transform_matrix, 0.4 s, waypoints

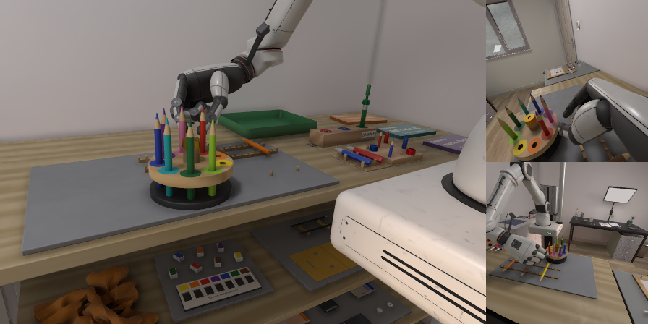R 559 200 103, -59 45 -67, 55 83 8, 4, tips 22 48 176, 22 85 178, 8 62 106, -14 57 94, -30 56 84. Base. Camera -51 464 273, 79 -50 -35, -52 -85 4
matrix: -0.595 0.549 -0.586 0.559 0.324 0.832 0.450 0.200 0.735 0.078 -0.674 0.103; gripper: 0.004; thumb: 0.022 0.048 0.176; index: 0.022 0.085 0.178; middle: 0.008 0.062 0.106; ring: -0.014 0.057 0.094; little: -0.030 0.056 0.084
base: 0.000 0.000 0.000

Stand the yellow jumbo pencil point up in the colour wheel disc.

matrix: -0.862 0.190 -0.471 0.604 0.139 0.980 0.141 0.214 0.488 0.056 -0.871 0.077; index: 0.022 0.084 0.178; ring: -0.014 0.057 0.093; little: -0.030 0.056 0.085
